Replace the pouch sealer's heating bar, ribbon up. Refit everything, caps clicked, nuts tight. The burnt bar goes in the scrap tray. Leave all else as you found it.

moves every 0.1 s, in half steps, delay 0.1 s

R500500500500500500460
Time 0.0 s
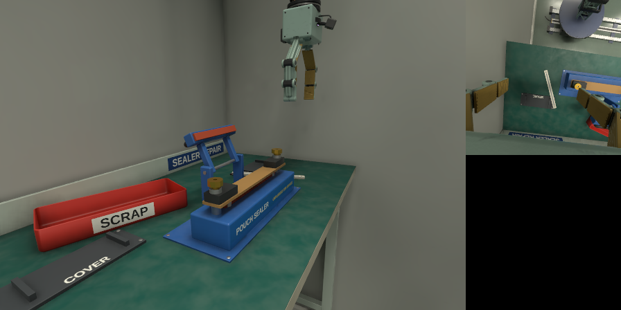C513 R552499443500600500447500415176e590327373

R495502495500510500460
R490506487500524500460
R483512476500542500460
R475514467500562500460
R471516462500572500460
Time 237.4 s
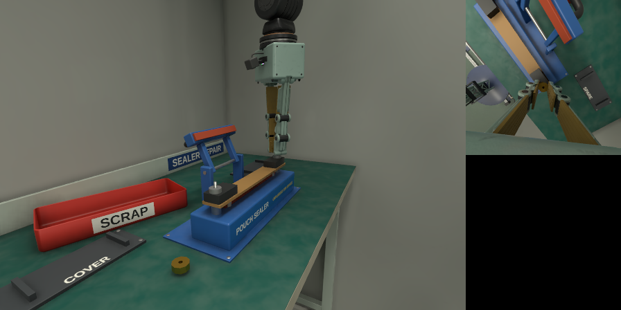C513 R530526413500600500481500598024e566338372

R500500500500584500500
R500500500500584500500
R500500500500584500500
R500500500500568500500
R500500500500534500500
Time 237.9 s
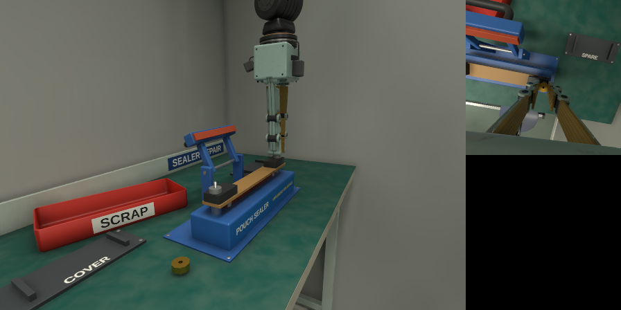C513 R530526413500600500554500584024e566338372

R500500500500510500500
hold
hold
R500500500500498500511
hold
hold
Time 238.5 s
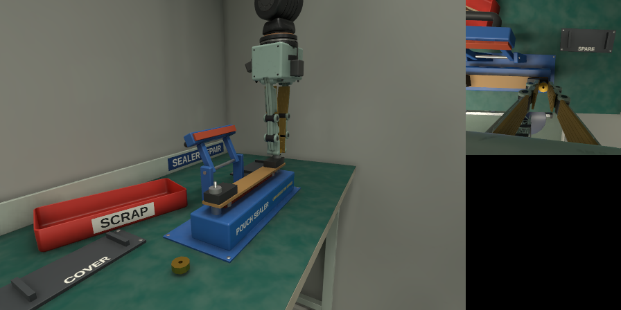C513 R530526413500600500562500579024e566338372

hold
hold
hold
hold
hold
R500500500500498500500
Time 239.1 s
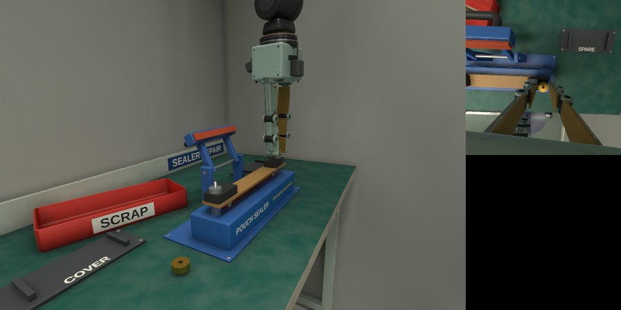C513 R530526413500600500561500579036e566338372

R500500500500470500500
R500500500500438500500
R500500500500422500500
R500500500500418500500
R500500500500418500500
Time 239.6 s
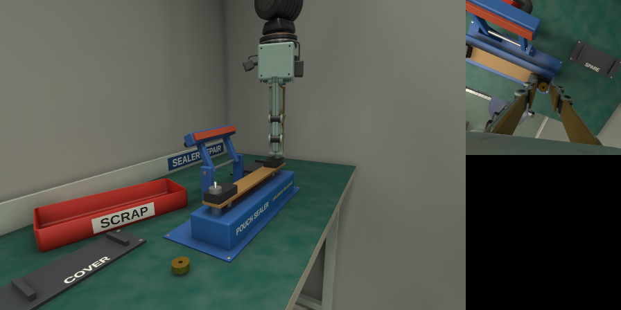C513 R530526413500600500521500598036e566338372

R500500500500418500500
R500500500500418500500
R500500500500418500500
R500500500500418500500
R500500500500418500500
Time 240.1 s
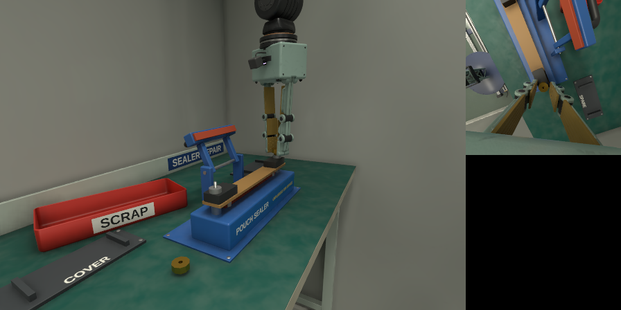C513 R530526413500600500447500585036e566338372

R500500500500418500500
R500500500500420500500
R500500500500420500500
R500500500500418500500
R500500500500418500500
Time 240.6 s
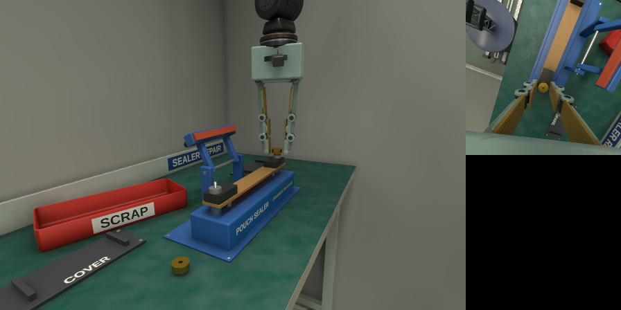C513 R530526413500600500403500525036e566337372

R500500500500418500500
R500500500500418500500
R500500500500420500500
R500500500500420500500
R500500500500418500500
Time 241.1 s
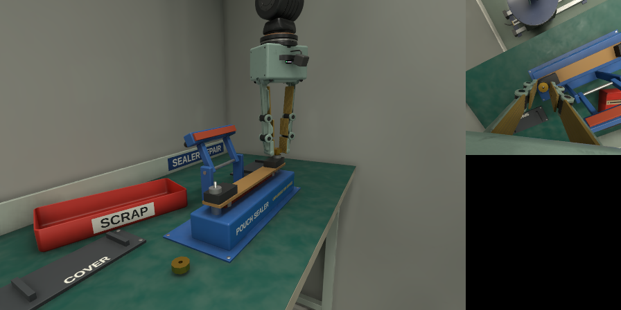C513 R529526413500600500413500451036e566337372

R500500500500418500500
R500500500500420500500
R500500500500420500500
R500500500500418500500
R500500500500418500500
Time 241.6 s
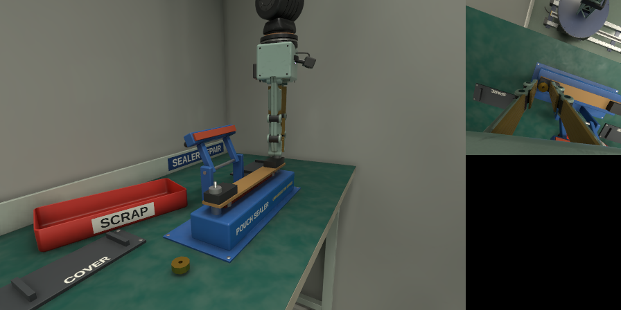C513 R529526413500600500471500404036e566337372

R500500500500418500500
R500500500500418500500
R500500500500420500500
R500500500502420500500
R500500500502418500500
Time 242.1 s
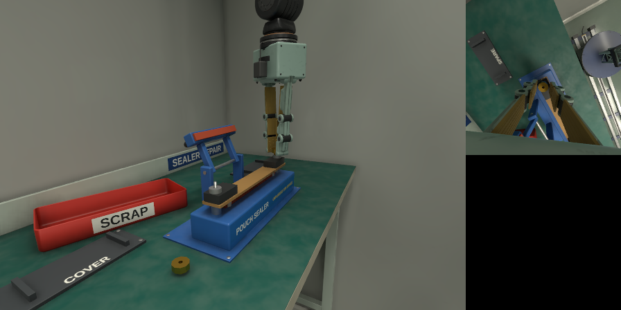C513 R529526413500600500545500411036e566338372

R500500500500418500500
R500500500500418500500
R500500500500418500500
R500500500500420500500
R500500500500420500500
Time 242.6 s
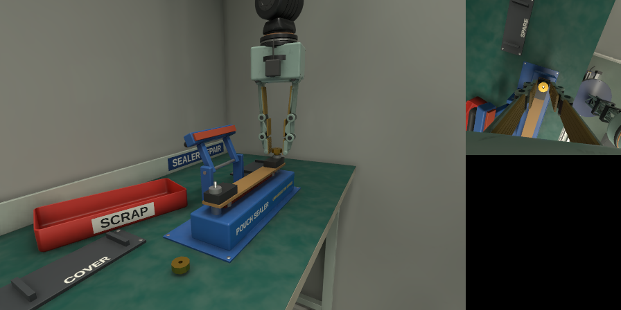C513 R529526413500600500595500467036e566337372

R500500500500422500500
R500500500500448500500
hold
hold
hold
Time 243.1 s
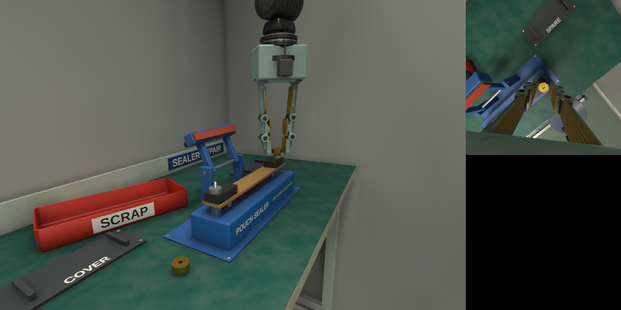C513 R529526413500600500599500512036e566338372

R500500500500500500464
hold
hold
hold
hold
hold
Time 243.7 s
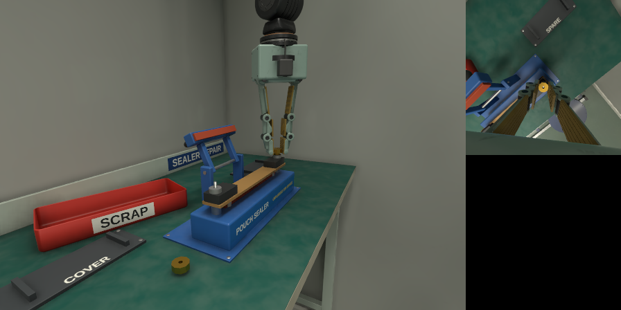C513 R529526413500600500599500513025e566338372

R500500500500516500500
R500500500500550500500
R500500500500574500500
R500500500500582500500
R500500500500584500500
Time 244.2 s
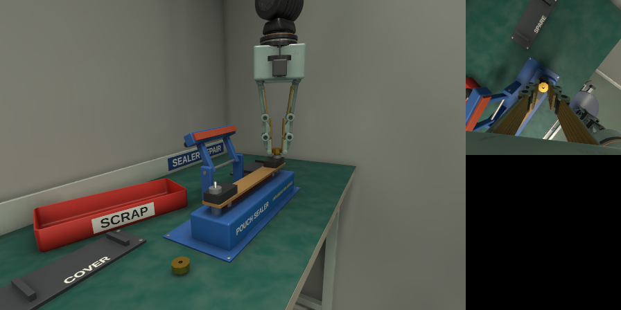C513 R529526413500600500598500481024e566338372

R500500500500584500500
R500500500500584500500
R500500500500584500500
R500500500500584500500
R500500500500582500500
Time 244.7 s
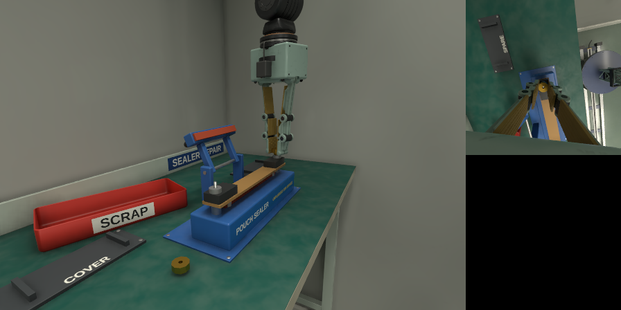C513 R529527413500600500556500417024e566338372

R500500500500582500500
R500500500500584500500
R500500500500584500500
R500500500500584500500
R500500500500584500500
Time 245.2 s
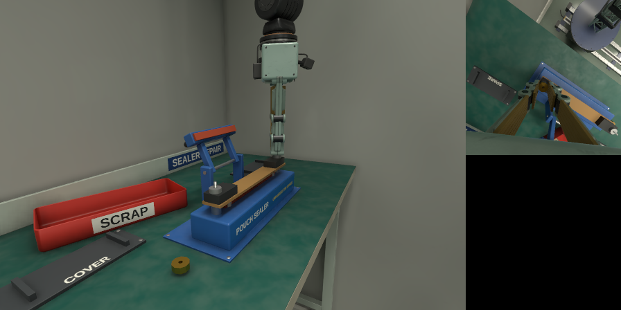C513 R529527413500600500482500402024e566338372

R500500500500584500500
R500500500500582500500
R500500500500582500500
R500500500500584500500
R500500500500584500500
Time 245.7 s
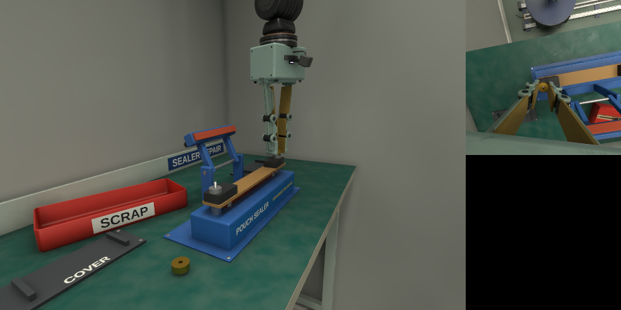C513 R529527413500600500418500443024e566338372

R500500500500584500500
R500500500500584500500
R500500500500584500500
R500500500500582500500
R500500500500582500500
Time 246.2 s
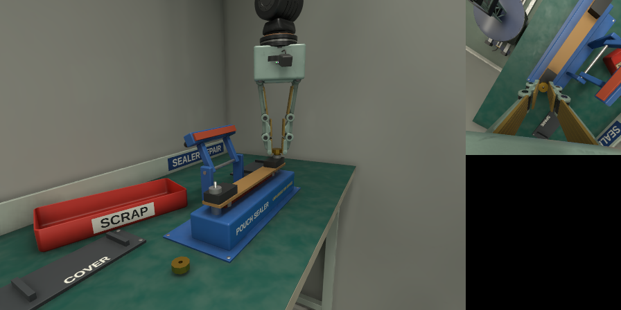C513 R529527413500600500402500518024e566338372

R500500500500584500500
R500500500500584500500
R500500500500584500500
R500500500500584500500
R500500500500584500500
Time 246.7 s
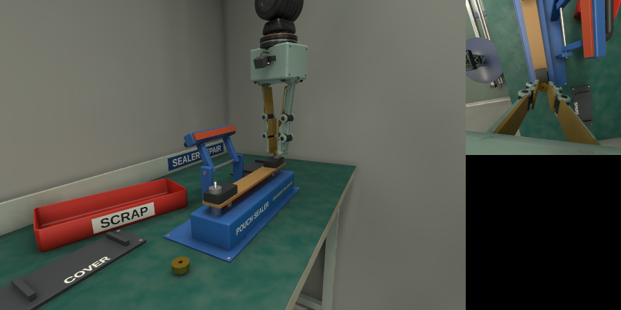C513 R530527413500600500442500582024e566338372

R500500500500582500500
R500500500500582500500
R500500500500584500500
R500500500500584500500
R500500500500584500500
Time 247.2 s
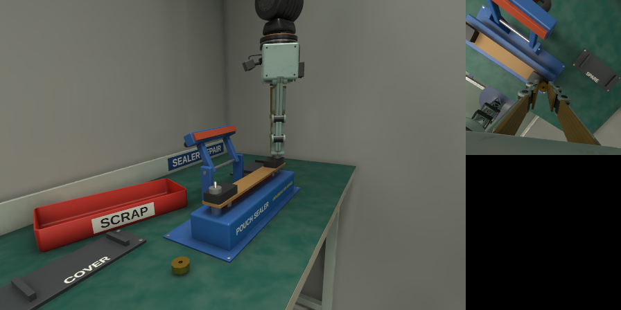C513 R530527413500600500516500599024e566338372

R500500500500572500500
R500500500500542500500
hold
hold
R500500500500500500511
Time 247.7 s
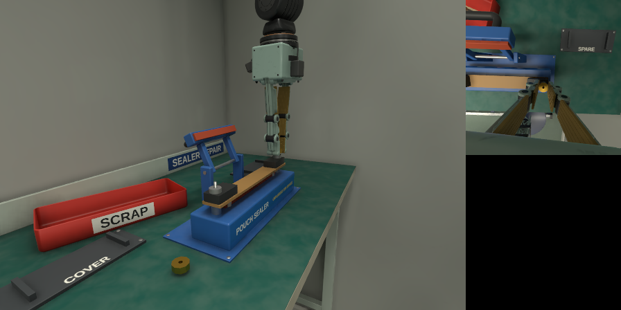C513 R530527413500600500562500579024e566338372

hold
hold
hold
R500500500500498500500
R500500500500476500500
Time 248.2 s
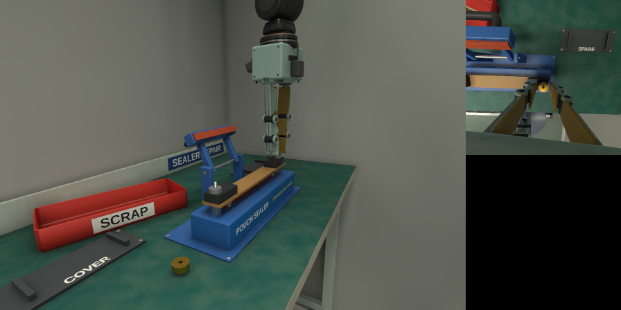C513 R530527413500600500562500579036e566338372

R500500500500444500500
R500500500500424500500
R500500500500418500500
R500500500500418500500
R500500500500420500500
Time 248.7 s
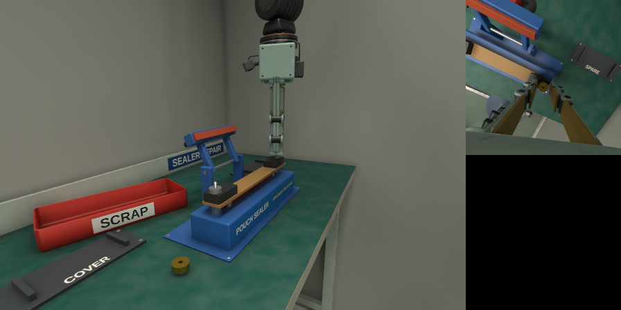C513 R530527413500600500516500599036e566338372

R500500500500420500500
R500500500500420500500
R500500500500420500500
R500500500500420500500
R500500500500420500500
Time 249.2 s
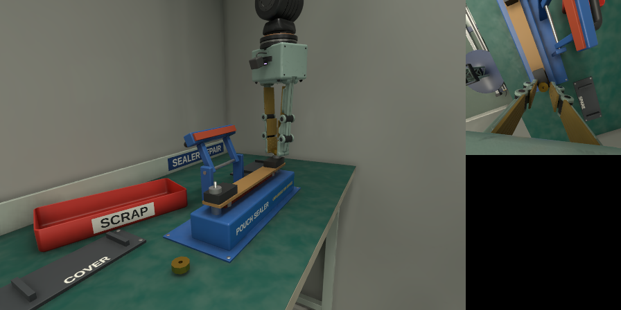C513 R529527413500600500444500583036e566338372

R500500500500418500500
R500500500500418500500
R500500500500420500500
R500500500500420500500
R500500500500420500500
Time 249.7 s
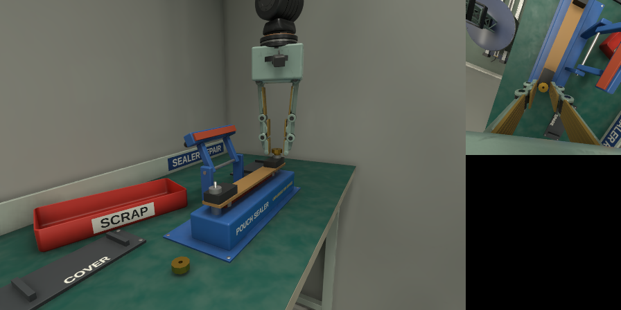C513 R529527413500600500403500522036e566338372

R500500500500420500500
R500500500500420500500
R500500500500420500500
R500500500500420500500
R500500500500418500500
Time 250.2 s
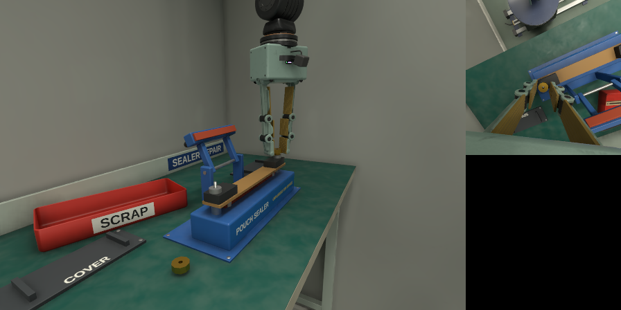C513 R529527413500600500414500450036e566338372

R500500500500418500500
R500500500500420500500
R500500500500420500500
R500500500500420500500
R500500500500420500500
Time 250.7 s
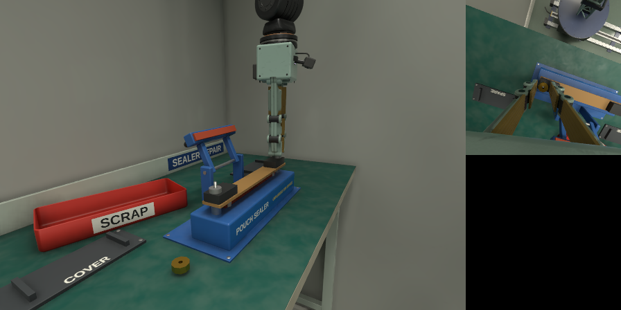C513 R529527413500600500472500404036e566338372

R500500500500420500500
R502500500500420500500
R502500500500420500500
R500500500500418500500
R500500500500418500500
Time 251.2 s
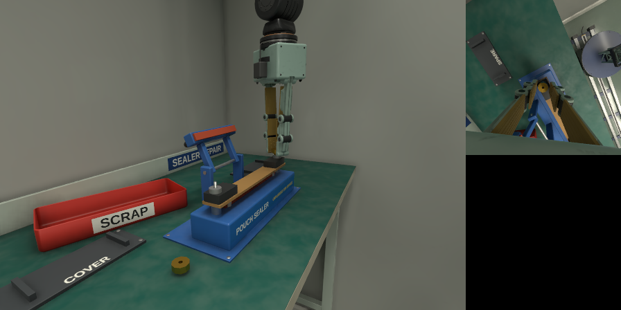C513 R530527413500600500545500411036e566338372

R500500500500438500500
R500500500500470500500
hold
hold
R500500500500502500464
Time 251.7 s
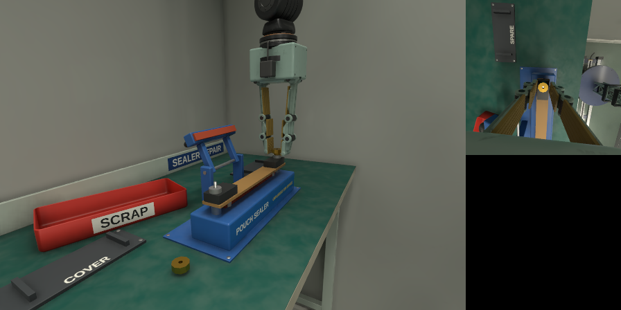C513 R530527413500600500579499439036e565338372

hold
hold
hold
hold
R500500500500500500500
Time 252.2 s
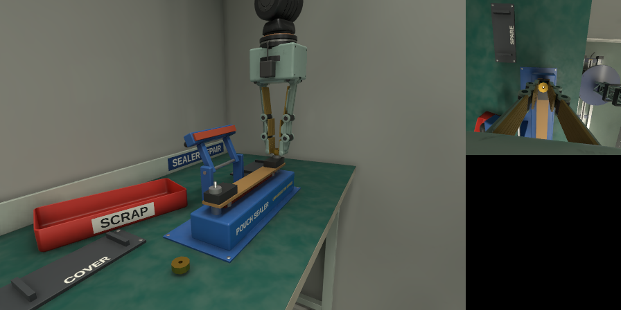C513 R529527413500600500579500438025e566338372

R500500500500506500500
R500500500500534500500
R500500500500564500500
R500500500500580500500
R500500500500584500500
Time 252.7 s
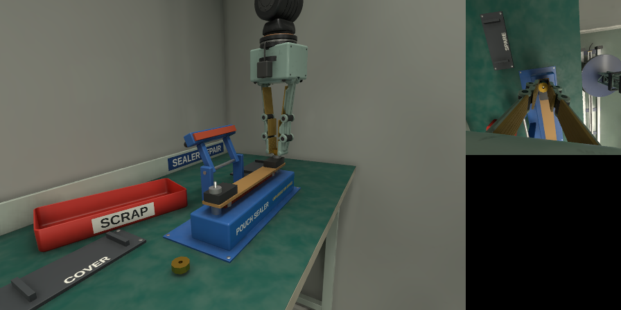C513 R529527413500600500561500421024e566338372

R500500500500584500500
R500500500500584500500
R500500500500582500500
R500500500500582500500
R500500500500584500500
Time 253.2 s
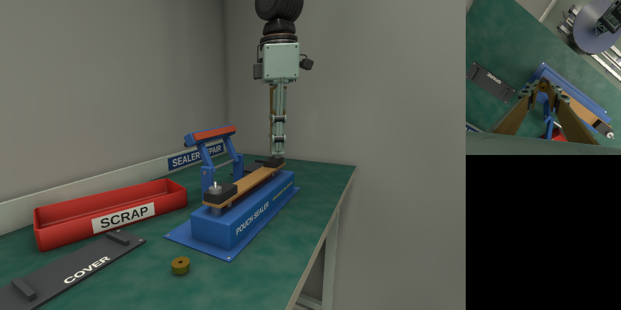C513 R530527413500600500488500401024e566338372

R500500500500584500500
R500500500500582500500
R500500500500582500500
R500500500500584500500
R500500500500584500500
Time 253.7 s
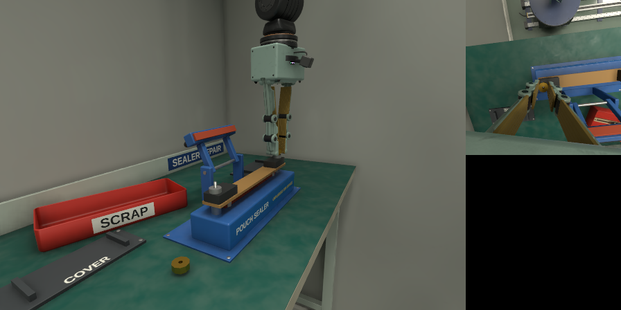C513 R530527413500600500422500438024e566338372

R500500500500582500500
R500500500500582500500
R500500500500584500500
R500500500500584500500
R500500500500582500500
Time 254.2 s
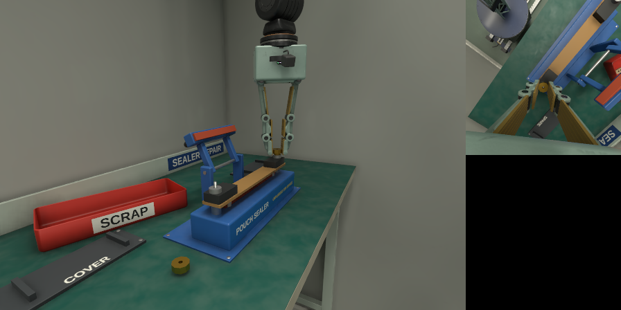C513 R529527413500600500401500511024e566338372

R500500500500582500500
R500500500500584500500
R500500500500584500500
R500500500500582500500
R500500500500582500500
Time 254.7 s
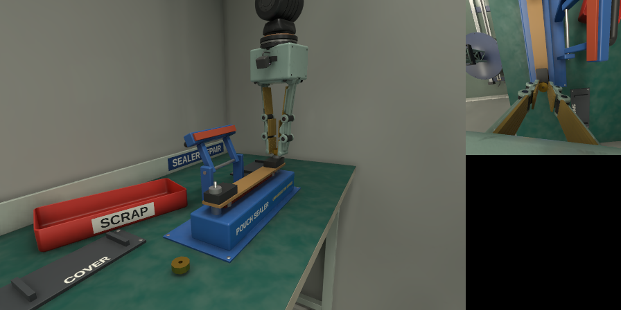C513 R529527413500600500437500577024e566338372

R500500500500584500500
R500500500500584500500
R500500500500584500500
R500500500500586500500
R500500500500572500500
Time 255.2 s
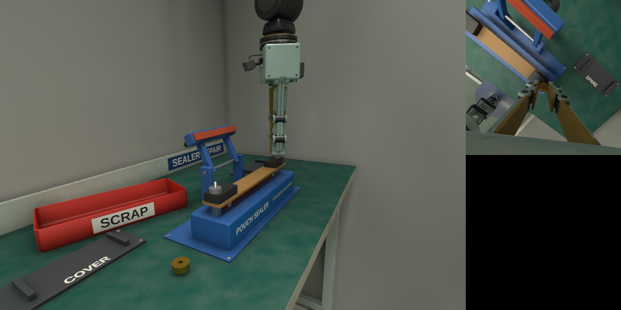C513 R529527413500600500507500600024e565338372

R500500500500540500500
hold
hold
R502498500500504500516
hold
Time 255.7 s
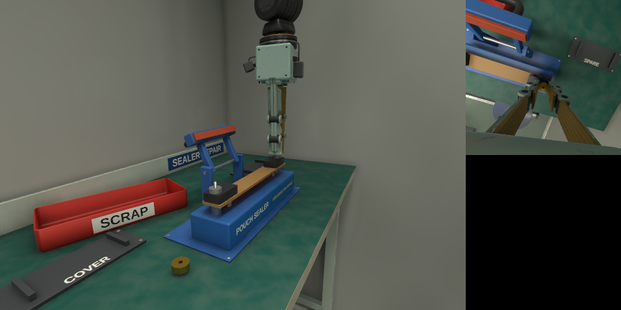C513 R529527413500600500537500593025e565338372

R500498500
hold
R500500500
R500484500
R497466496500498500500
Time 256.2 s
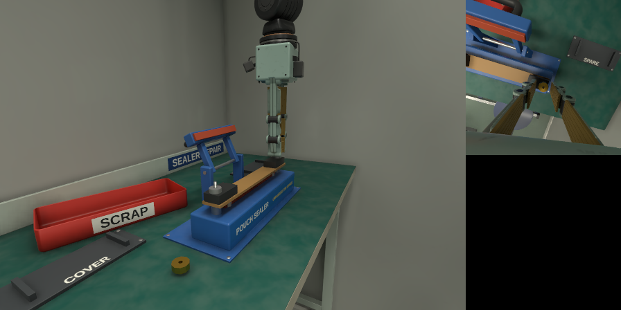C513 R530527413500600500539500592042e565338372

R489450479500478500500
R476446461500454500500
R464458446500436500500
R461474439498428500500
R459490437498424498500
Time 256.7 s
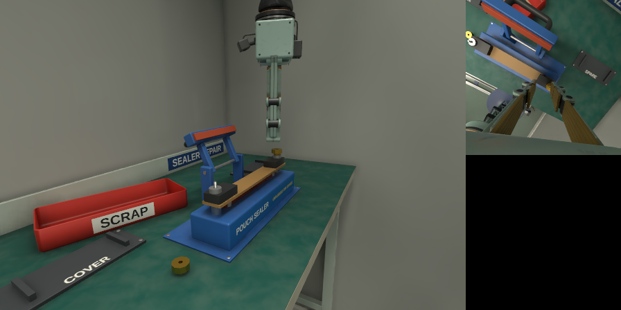C513 R525515406500600501511499599042e568330361

R459494437498424500500
R459496437498426500500
R461498437498426500500
R461502437498426500500
R459504437496426501500
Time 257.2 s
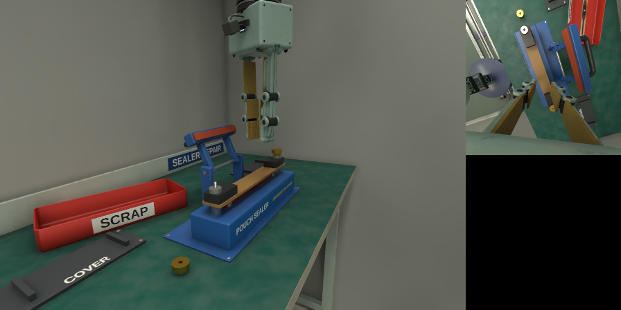C513 R514513389501600501444499583042e562328350

R459502437496426501500
R459502437496426501500
R461502437496426503500
R461502437498426502500
R461502437498426500500
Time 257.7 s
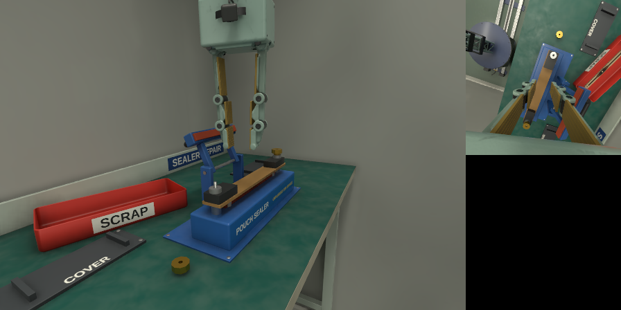C513 R504514372501600501404500527042e555328340

R459502435498426500500
R459504437496426501500
R461504437496426501500
R461512439496426503500
R459520437498426502500
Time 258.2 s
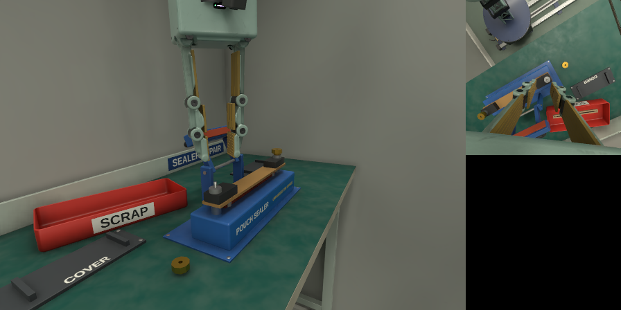C513 R493515355501600501409501459042e548329330

R459532437498426502500
R459546437498428500500
R466568444496436501500
R469584454496444503500
R480594468498460502500
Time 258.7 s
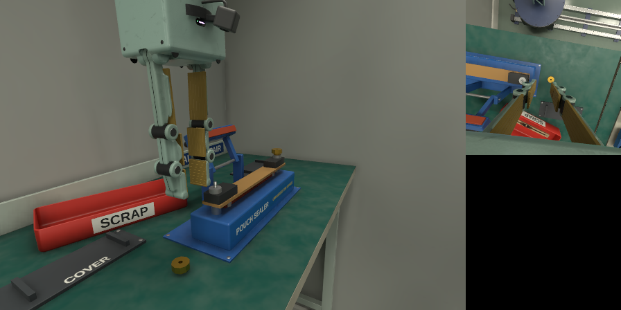C513 R483525339501600501454501411042e535336322

R489590481498478502500
R495570491498490502500
R498546498
R502520500
hold
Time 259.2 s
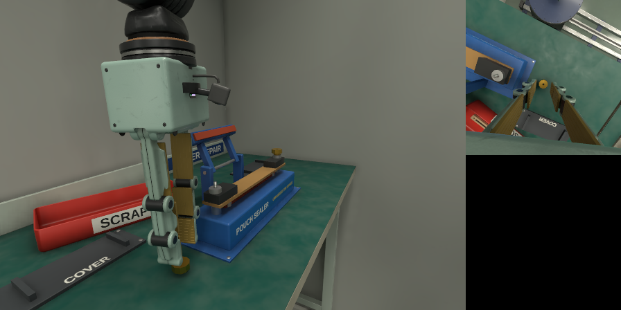C513 R479545334501600500474501403041e520351322

hold
R500500500
hold
hold
R500514500
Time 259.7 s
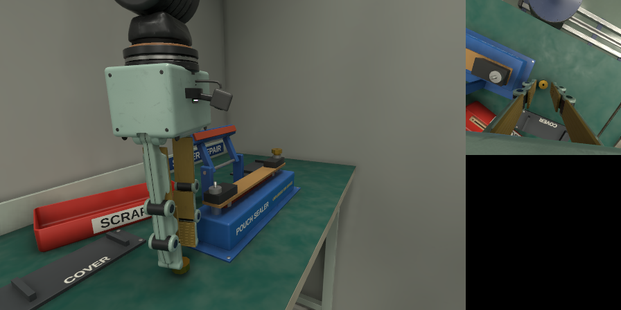C513 R479546334500600500474500404042e519351323

R500528500
R500534500
R500526500
R500514500500500502500
hold
